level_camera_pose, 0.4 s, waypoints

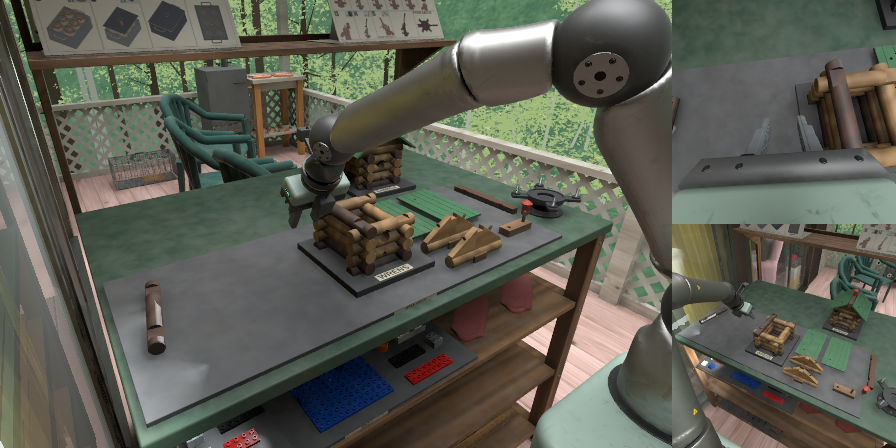R -62 361 755, -26 83 49, 86 -3 51, 37. Camera 504, 0 44 90, 100 0 0
R485590439474583549586497551037

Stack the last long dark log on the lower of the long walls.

R451600417473577558589498545037
